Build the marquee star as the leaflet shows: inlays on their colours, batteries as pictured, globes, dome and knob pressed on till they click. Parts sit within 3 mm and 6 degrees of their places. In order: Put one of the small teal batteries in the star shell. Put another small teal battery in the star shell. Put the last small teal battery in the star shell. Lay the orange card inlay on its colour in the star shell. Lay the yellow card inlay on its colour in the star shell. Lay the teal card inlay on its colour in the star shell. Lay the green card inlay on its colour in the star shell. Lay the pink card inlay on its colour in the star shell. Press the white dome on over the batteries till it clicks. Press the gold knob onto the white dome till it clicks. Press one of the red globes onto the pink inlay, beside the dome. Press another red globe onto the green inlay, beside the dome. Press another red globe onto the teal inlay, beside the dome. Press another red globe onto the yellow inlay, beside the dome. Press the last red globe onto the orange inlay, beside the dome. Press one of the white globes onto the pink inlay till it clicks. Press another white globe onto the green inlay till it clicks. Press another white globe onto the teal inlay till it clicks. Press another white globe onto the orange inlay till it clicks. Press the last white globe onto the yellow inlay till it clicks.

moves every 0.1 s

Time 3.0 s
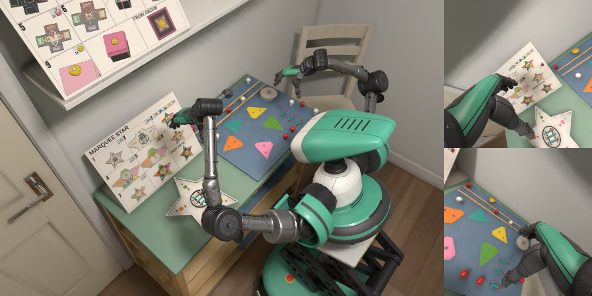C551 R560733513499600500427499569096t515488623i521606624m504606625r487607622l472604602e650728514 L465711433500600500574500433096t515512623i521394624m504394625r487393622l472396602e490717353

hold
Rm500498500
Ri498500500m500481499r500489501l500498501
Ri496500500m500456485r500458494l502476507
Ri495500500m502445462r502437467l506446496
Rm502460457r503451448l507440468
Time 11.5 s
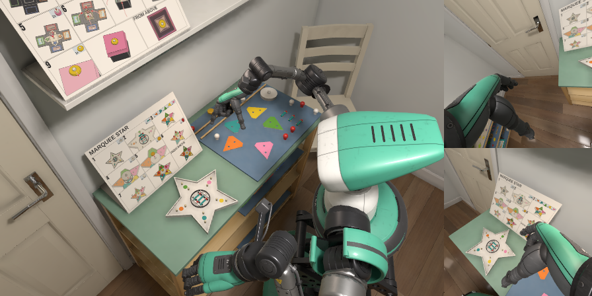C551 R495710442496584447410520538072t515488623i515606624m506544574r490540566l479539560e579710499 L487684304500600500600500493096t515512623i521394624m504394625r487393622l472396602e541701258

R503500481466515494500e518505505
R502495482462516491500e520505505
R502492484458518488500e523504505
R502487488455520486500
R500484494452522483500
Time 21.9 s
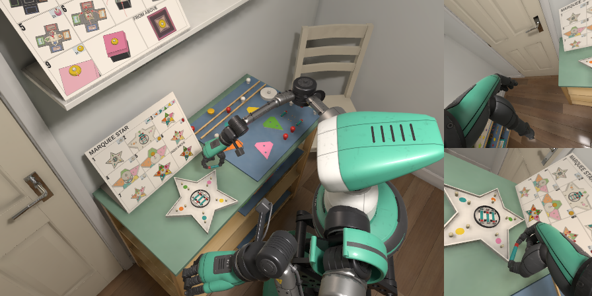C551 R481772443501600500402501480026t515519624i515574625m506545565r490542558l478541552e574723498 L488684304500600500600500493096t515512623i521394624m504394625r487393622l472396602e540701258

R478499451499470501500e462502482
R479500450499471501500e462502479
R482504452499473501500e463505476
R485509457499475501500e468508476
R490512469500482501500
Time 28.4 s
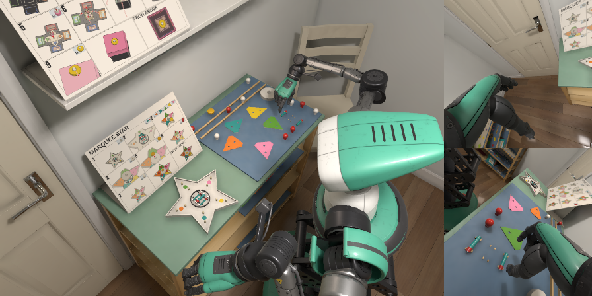C551 R566772528500600500434500425037t515511624i515582625m506544574r490540566l479539560e637711492 L488684304500600500600500493096t515512623i521394624m504394625r487393622l472396602e541701258

R509511512
hold
hold
hold
hold
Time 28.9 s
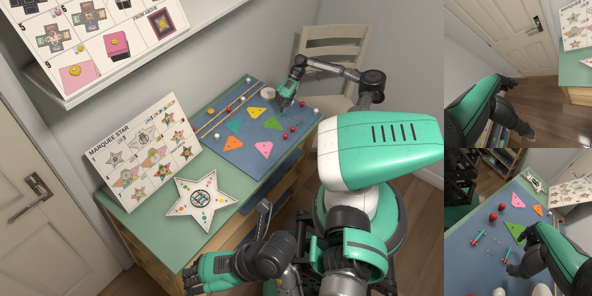C551 R567774530500600500434500425037t515511624i515582625m506544574r490540566l479539560e637711492 L488684304500600500600500493096t515512623i521394624m504394625r487393622l472396602e541701258

R499506500
R499513499500501500500
R499519499
R500520500500501500500
R500517500
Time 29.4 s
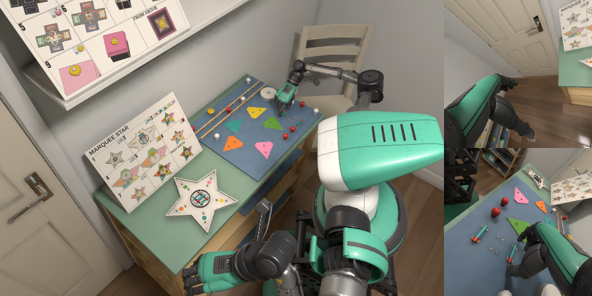C551 R567782530500600500433500426037t515511624i515582625m506544574r490540566l479539560e635712493 L487684304500600500600500493096t515512623i521394624m504394625r487393622l472396602e541701258

R500512500
R500506500
R500502500
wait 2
R500500500t500505500i500495500
R500499500
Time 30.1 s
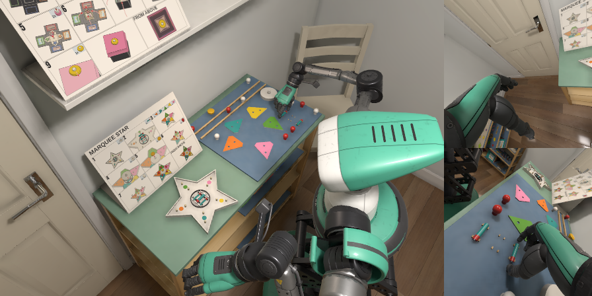C551 R567784530500600500433500426036t515511624i515581625m506544574r490540566l479539560e635712493 L488684304500600500600500493096t515512623i521394624m504394625r487393622l472396602e541701258

Ri500495500
Rt500504500i500495500
Rt500504500
Rt500504500i500496500
Rt500499500i500501500
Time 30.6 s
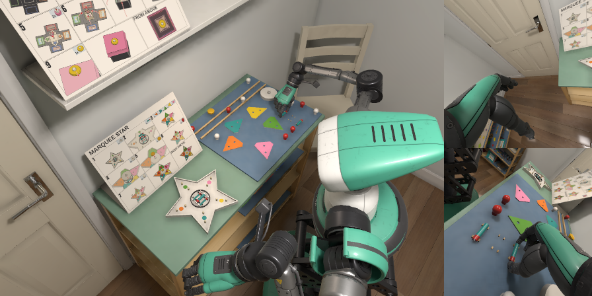C551 R567784530500600500433500426027t515517625i515575625m506544574r490540566l479539560e635712493 L488684304500600500600500493096t515512623i521394624m504394625r487393622l472396602e541701258

Rt500504500i500496500m500500499r500500499l500500499
R500499500t501507499i501493499m500500497r500500497l500500497
R500493500
R500486499t501508499i501492499m500500497r500500497l501500497
R498477496t500508499m500500497r500500497
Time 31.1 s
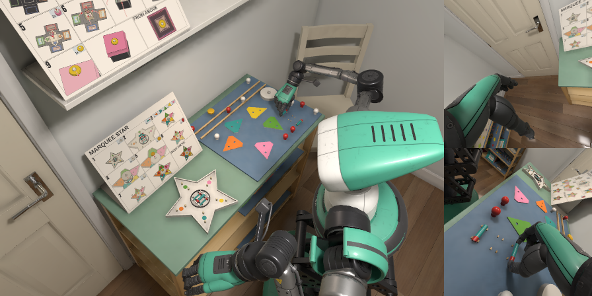C551 R567781530500600500433500426025t515518624i515574625m506544571r490540563l479539557e636711493 L487684304500600500600500493096t515512623i521394624m504394625r487393622l472396602e541701258

R494472492m500500497r500500497l500501498
R487477483m500500497r500500497l500500498e505501497
R479486473
R472494465m500500497r500501498l500501498
R468498459
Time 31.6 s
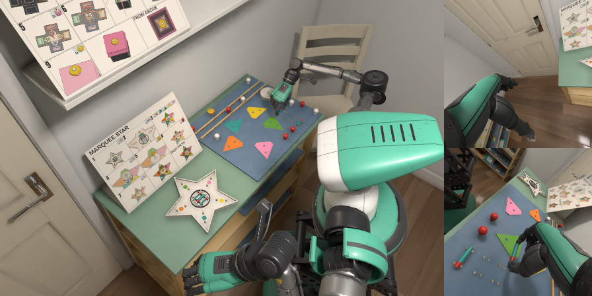C551 R558772519500600501433501426025t515518624i515573625m506544566r490540559l479540553e638711491 L488684304500600500600500493096t515512623i521394624m504394625r487393622l472396602e540701258

R466500456
R467499456m500501499r499501499
R467499457
R466500457
R466500456499499501500
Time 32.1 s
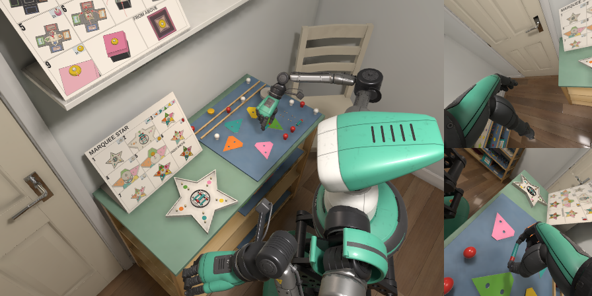C551 R542772498501600501433501426026t515518624i515573625m506545564r490541558l478541553e632711495 L488684304500600500600500493096t515512623i521394624m504394625r487393622l472396602e540701258

R466500456
R467500457
R467499457
R466499457
R466500457
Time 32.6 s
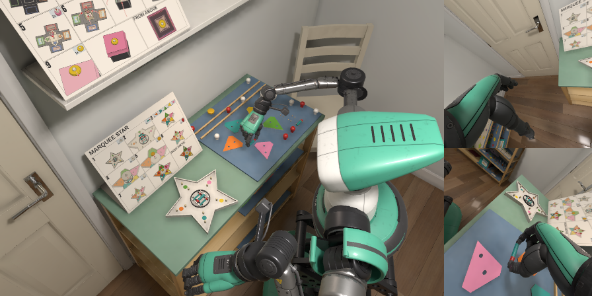C551 R521772472500600500434500425026t515518624i515573625m506545564r490541558l478541553e617715500 L488684304500600500600500493096t515512623i521394624m504394625r487393622l472396602e540701258

R467499457
R467499457
R466499457e455511502
R466500457e451509498
R466499457
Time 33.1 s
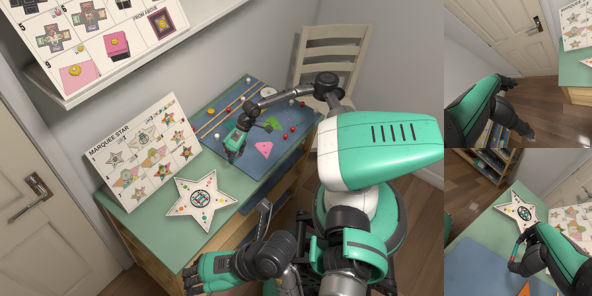C551 R503772449500600500434500425026t515518624i515573625m506545564r490541558l478541553e593721502 L488684304500600500600500493096t515512623i521394624m504394625r487393622l472396602e541701258

R467500457500499500500
R466499457
R466500457
R466500458e454503480
R467501459e456501477
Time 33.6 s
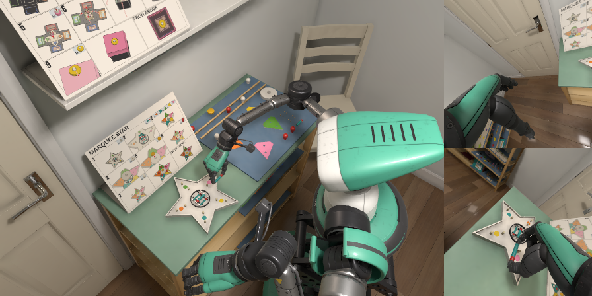C551 R484772426501600500434500425026t515518624i515573625m506545564r490541558l478541553e567726494 L487684304500600500600500493096t515512623i521394624m504394625r487393622l472396602e541701258

R469504461e460503475
R473509465e466505476
R480512475
R487513486
R494509495
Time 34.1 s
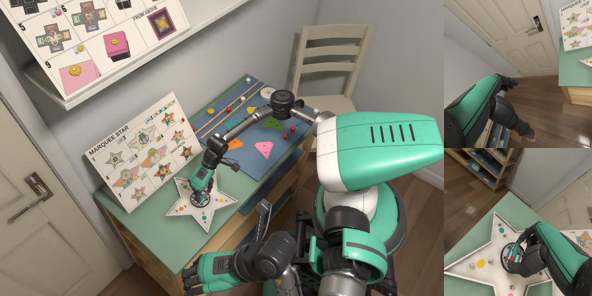C551 R472776410501600500434500425026t515518624i515573625m506545564r490541558l478541553e551728483 L487684304500600500600500493096t515512623i521394624m504394625r487393622l472396602e540701258

hold
hold
hold
R500506500500501501500
R500511500499502502500
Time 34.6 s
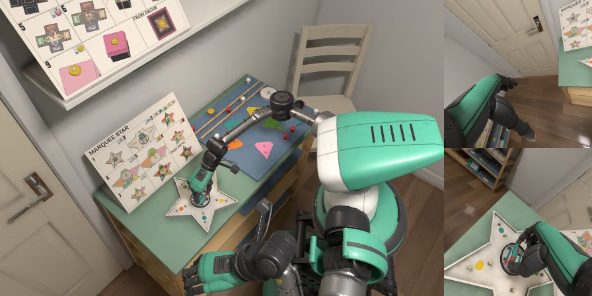C551 R471778410500600500434500425026t515518624i515573625m506545564r490541558l478541553e550729483 L487684304500600500600500493096t515512623i521394624m504394625r487393622l472396602e540701258

R501511501
R500507501
R500504500
R500502499
hold
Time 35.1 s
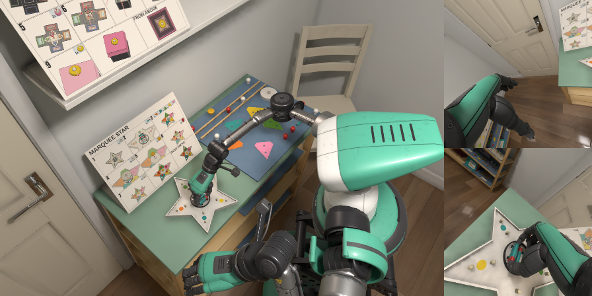C551 R471782410498600499433498426026t515518624i515573625m506545564r490541558l478541553e551731483 L487684304500600500600500493096t515512623i521394624m504394625r487393622l472396602e540701258

R500500500
Rt502508499i500493499r500501499
hold
Rt501506499i500495499r500501500
Rt500502500i501498500r500500501
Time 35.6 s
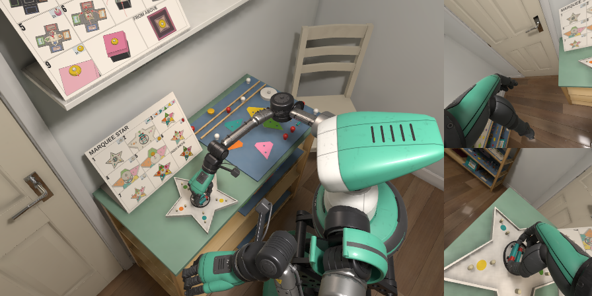C551 R471782410498600499433498426026t516518624i515574625m506545564r490542557l478541552e551731483 L487684304500600500600500493096t515512623i521394624m504394625r487393622l472396602e540701258

Rt499499500i501500500r500499500
Rt499498500i500501500
Rt500498500i500502500
Rt500498500i500503500
Rt500494500i500506500m500500502r500500501l500500501
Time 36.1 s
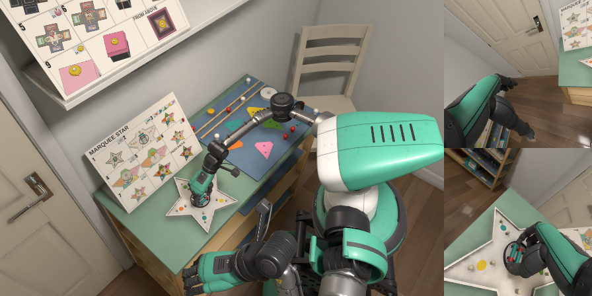C551 R471782410498600499433498426030t515516624i515576625m506545564r490541557l478541552e551731483 L487684304500600500600500493096t515512623i521394624m504394625r487393622l472396602e540701258

Ri500506500m500499505r500499504l500500503
Rt500497500m500499507l500499503
Rm500500506l500500503
Rm500500504r500500502l500500502
Rm500500503r500500502
Rr500500502l500500502
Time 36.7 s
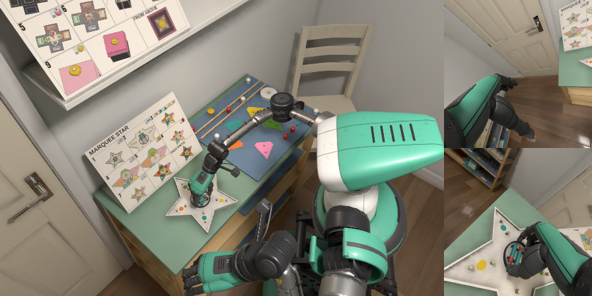C551 R471782410498600499433498426037t515511625i515582625m506544574r490540563l478541557e551731483 L487684304500600500600500493096t515512623i521394624m504394625r487393622l472396602e540701258

Rr500500502
R501498500r500500502
R503493502r500500502l501499501
R506486505
R514477513
R523471522l500499501
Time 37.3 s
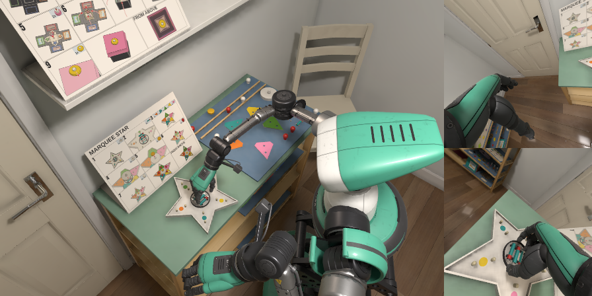C551 R474777412498600499433498426037t515511625i515582625m506544574r490540566l479540559e554729486 L487684304500600500600500493096t515512623i521394624m504394625r487393622l472396602e540701258

R531476531
R538487536e543489526
R541495538
R541498539
R541501539
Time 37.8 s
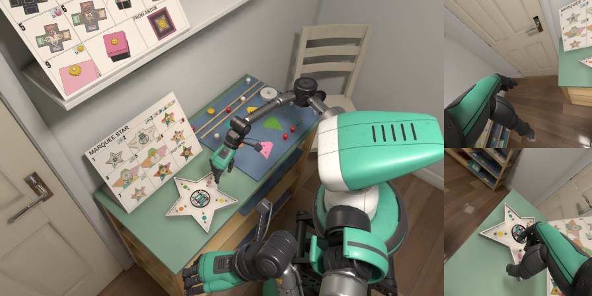C551 R494770431498600499433497426037t515511625i515582625m506544574r490540566l478539560e578724499 L488684304500600500600500493096t515512623i521394624m504394625r487393622l472396602e541701258

R541501539
R541500539501499498500
R542500538
R541500538
R541500539
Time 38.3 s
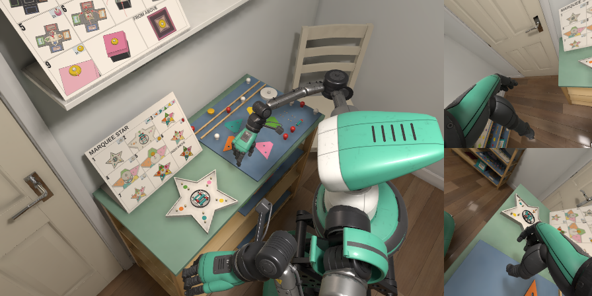C551 R513770449498600500433499425037t515511625i515582625m506544574r490540566l478539560e608718502 L487684304500600500600500493096t515512623i521394624m504394625r487393622l472396602e541701258

R541500539e553486489
R541501539e552489485
R540501539
R541500539
R541500539
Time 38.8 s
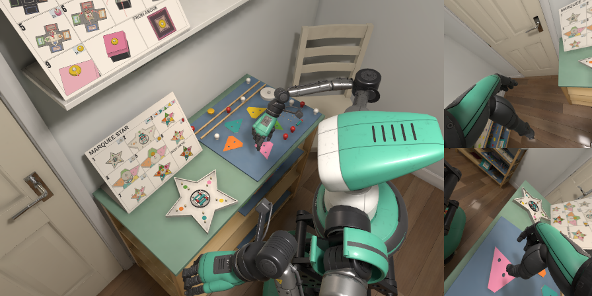C551 R535770469499600500433499425037t515511625i515582625m506544574r490540566l478539560e634711494 L488684304500600500600500493096t515512623i521394624m504394625r487393622l472396602e541701258

R541500539
R541500540
R541500540
R541501540
R541500539e517502484
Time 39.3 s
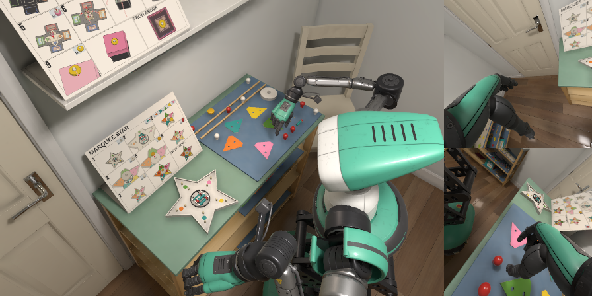C551 R559770492499600499434499425037t515511625i515582625m506544574r490540566l478539560e649709482 L488684304500600500600500493096t515512623i521394624m504394625r487393622l472396602e541701258

R541500539
R540501539501499499500
R538503537
R534506533
R525510525
